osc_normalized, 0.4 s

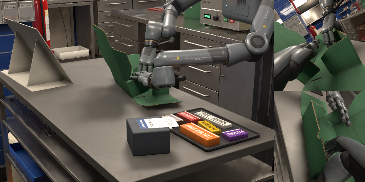R 497 -65 863, -6 -9 -99, 62 77 -11, 61, tips 18 10 124, 27 90 124, 6 84 125, -16 81 121. L 578 132 859, -6 -49 -87, -22 86 -47, 28, tips 58 -103 74, 33 -143 97, 6 -153 102, -22 -143 98. Base. Camera 1138 1726 1404, -29 -91 -30, -95 31 -1

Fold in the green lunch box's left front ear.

[0.000, 0.000, 0.000, 0.000, 0.000, 0.000, -0.22, 0.000, 0.000, 0.000, 0.000, 0.000, 0.000, 0.000, 0.000, 0.000, 0.000, 0.000, 0.000, -0.115, -0.018, -0.107, -0.006, -0.040, 0.001, 0.41, 0.000, 0.000, 0.000, 0.000, 0.000, 0.000, 0.000, 0.000, 0.000, 0.000, -0.006, -0.006, 0.000, 0.000, 0.000]
